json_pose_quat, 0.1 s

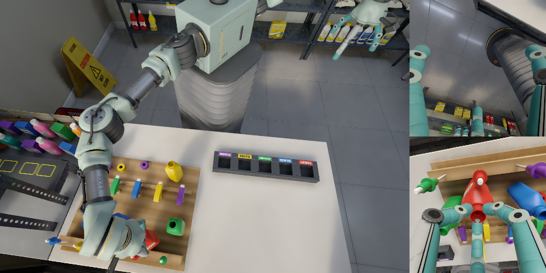R 360 -722 189, 0 0 -100, -100 3 0, 19, tips 0 -17 146, 15 8 146, -16 9 146. L 451 198 416, 0 0 -100, 0 -100 0, 142, tips 0 82 147, 71 -41 147, -71 -41 147. Base. Camera 526 -591 879, -34 34 -88, 72 69 -1
{"right": {"position": [0.360, -0.722, 0.189], "rotation": [0.002, -0.695, 0.719, -0.001], "gripper": 0.019, "thumb": [0.000, -0.017, 0.146], "index": [0.015, 0.008, 0.146], "middle": [-0.016, 0.009, 0.146]}, "left": {"position": [0.451, 0.198, 0.416], "rotation": [0.001, -1.000, 0.000, 0.001], "gripper": 0.142, "thumb": [0.000, 0.082, 0.147], "index": [0.071, -0.041, 0.147], "middle": [-0.071, -0.041, 0.147]}, "base": [0.000, 0.000, 0.000]}

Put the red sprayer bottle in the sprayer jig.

{"right": {"position": [0.363, -0.717, 0.271], "rotation": [0.002, -0.701, 0.713, 0.000], "gripper": 0.004, "thumb": [0.000, -0.009, 0.142], "index": [0.002, 0.001, 0.140], "middle": [-0.005, 0.003, 0.140]}, "left": {"position": [0.451, 0.199, 0.416], "rotation": [0.000, -1.000, 0.000, 0.000]}}
